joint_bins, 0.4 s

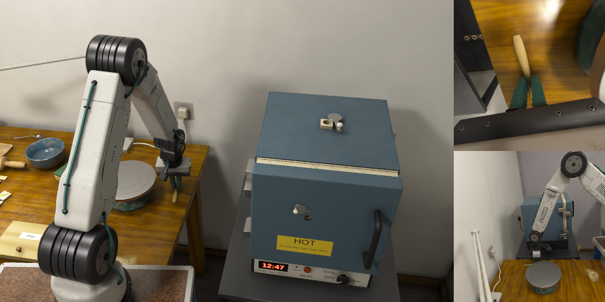R joints 14 38 117 5 18 -17, 760 -152 16, 11 0 -99, 1 100 0, 10. Camera -378 -392 1057, 79 4 -61, 4 -100 -2

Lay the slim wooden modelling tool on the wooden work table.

128 128 129 129 127 126 60
